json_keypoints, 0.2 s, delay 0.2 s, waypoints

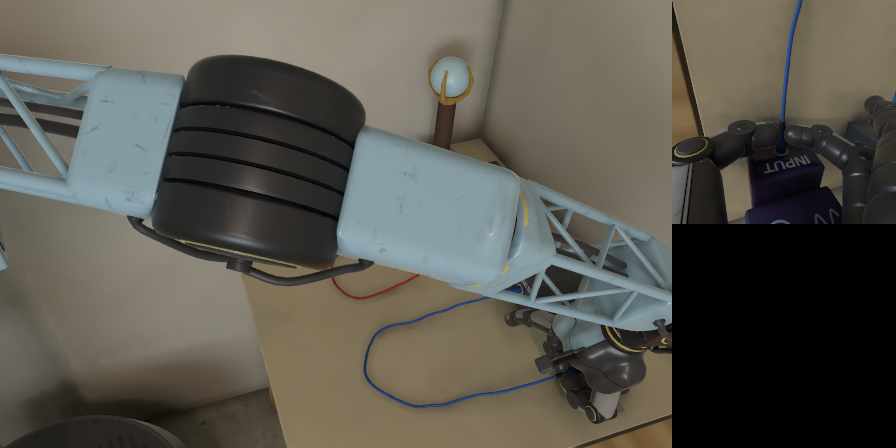R 770 -420 38, 7 31 -95, 21 92 32, 3, tips 0 -16 157, 30 94 176, 0 10 159, -30 95 177. Base. Camera 258 -677 757, 37 65 -67, 86 -50 -1
{"arm": {"points": [761.3, -457.5, 151.8, 767.7, -430.7, 34.5, 772.4, -409.6, 41.8], "thumb": [0.0, -15.8, 156.6], "index": [30.3, 94.4, 176.0], "middle": [0.0, 10.3, 159.1], "ring": [-30.3, 94.6, 176.6]}, "base": [0.0, 0.0, 0.000]}

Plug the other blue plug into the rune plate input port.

{"arm": {"points": [758.8, -455.6, 152.9, 765.7, -428.3, 35.8, 770.1, -409.9, 42.1], "thumb": [0.0, 0.8, 146.3], "index": [30.3, 94.5, 175.9], "middle": [0.0, -16.8, 140.0], "ring": [-30.3, 94.5, 176.7]}, "base": [0.5, 0.0, 0.000]}
